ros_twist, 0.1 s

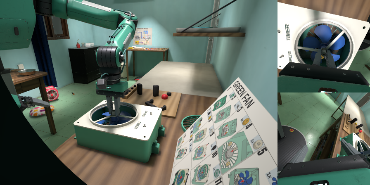R 268 -3 863, -13 81 -57, 60 52 61, 110. L 518 162 862, 0 1 -100, -98 -17 0, 17. Base. Camera 864 -255 1153, -46 81 -37, 87 49 -1

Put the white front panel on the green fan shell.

right_twist: {linear: {x: 0.000, y: 0.000, z: 0.000}, angular: {x: 0.00, y: 0.00, z: 0.00}}
right_gripper: {position: 0.110}
left_twist: {linear: {x: 0.000, y: 0.000, z: 0.000}, angular: {x: 0.00, y: 0.00, z: 0.00}}
left_gripper: {position: 0.030}
cmd_vel: {linear: {x: 0.000, y: 0.000}, angular: {z: 0.00}}
